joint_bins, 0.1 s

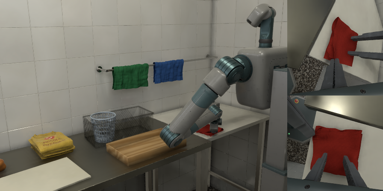R joints 73 25 -101 112 68 -79 -10, 487 -63 42, 0 0 -100, 98 19 0, 49. L joints 25 34 -79 136 2 -71 133, 393 -12 38, 49 -51 -71, 49 -51 71, 1. Torso joints 885. Base. Camera -841 1286 710, 83 -51 -24, -53 -85 -2

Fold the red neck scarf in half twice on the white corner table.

128 128 128 128 128 128 128 97 128 130 129 128 129 129 128 0 128 128 128 128
